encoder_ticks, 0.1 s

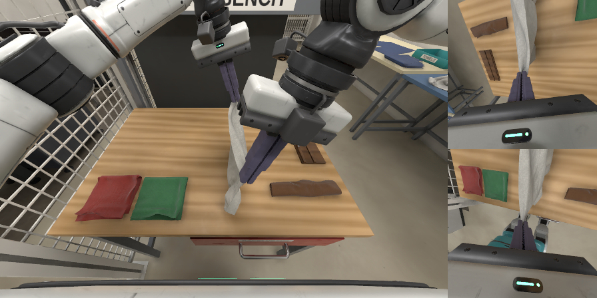R joints 110 38 -83 122 121 -81 86, 300 -46 1124, -9 29 -95, 0 -96 -29, 2. L joints 98 5 -73 55 94 -93 -127, 572 -36 1134, 8 -29 -95, -1 96 -30, 2. Torso joints 406. Base. Head 0 49. Camera 148 -1 1373, 66 0 -75, 0 -100 0
3305,2479,1104,3438,3421,1127,3026,2,3168,2102,1220,2672,3114,989,606,2,406,0,0,2048,2048,2602

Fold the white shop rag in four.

3322,2560,1129,3449,3470,1099,2976,2,3186,2052,1232,2618,3117,1003,604,2,406,0,0,2048,2048,2601
